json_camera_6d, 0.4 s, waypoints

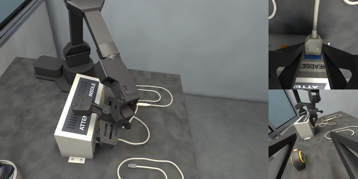R -56 301 341, -9 -65 75, 93 22 30, 66. L -101 144 592, -42 62 66, -4 72 -70, 30. Camera 612, 11 -69 -72
{"right": {"position": [-0.056, 0.301, 0.341], "rotation": [0.365, -0.726, -0.583, 0.927, 0.221, 0.305], "gripper": 0.066}, "left": {"position": [-0.101, 0.144, 0.592], "rotation": [0.906, 0.322, 0.275, -0.043, 0.716, -0.697], "gripper": 0.030}}

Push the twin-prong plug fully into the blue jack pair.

{"right": {"position": [-0.056, 0.301, 0.341], "rotation": [0.365, -0.725, -0.583, 0.926, 0.221, 0.305], "gripper": 0.066}, "left": {"position": [-0.101, 0.144, 0.592], "rotation": [0.907, 0.320, 0.273, -0.044, 0.717, -0.696], "gripper": 0.055}}
